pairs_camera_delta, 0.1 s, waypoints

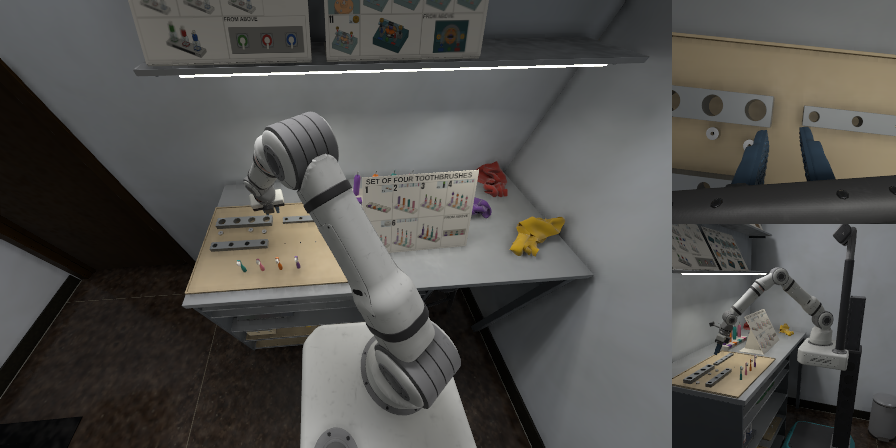R -252 -52 887, -9 34 94, 96 -21 16, 30. Base. Camera 759, 0 -63 -77

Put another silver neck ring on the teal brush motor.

position x=-46 y=+35 z=+3 rotation rx=+0.0 ry=-0.5 rz=-0.4 | base forward=+0 left=+0 turn_left=+0.0
